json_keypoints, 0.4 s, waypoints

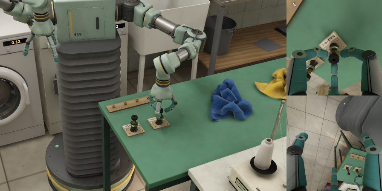R 262 -193 258, 0 0 -100, 0 100 0, 142, tips 0 -82 147, 71 41 147, -71 41 147. L 520 256 65, -1 0 -100, -2 100 0, 35, tips 0 25 133, 22 -12 133, -22 -12 133. Camera 1793 -159 1118, -78 21 -59, 23 97 4
{"right": {"points": [262.6, -193.1, 378.2, 262.3, -274.2, 258.2, 262.4, -112.1, 258.1], "thumb": [0.0, -81.8, 146.7], "index": [70.7, 40.8, 146.7], "middle": [-70.7, 40.8, 146.7]}, "left": {"points": [521.2, 256.2, 185.4, 519.8, 283.7, 65.4, 521.1, 229.0, 65.3], "thumb": [0.0, 25.5, 132.9], "index": [22.0, -12.4, 132.9], "middle": [-22.1, -12.3, 132.7]}}

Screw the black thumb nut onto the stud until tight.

{"right": {"points": [262.5, -192.8, 378.2, 262.1, -274.0, 258.4, 262.3, -111.9, 258.1]}, "left": {"points": [521.2, 257.1, 186.1, 504.2, 270.6, 66.3, 536.9, 244.5, 66.0], "thumb": [0.0, 18.5, 132.9], "index": [15.4, -9.1, 132.9], "middle": [-15.6, -9.6, 132.8]}}
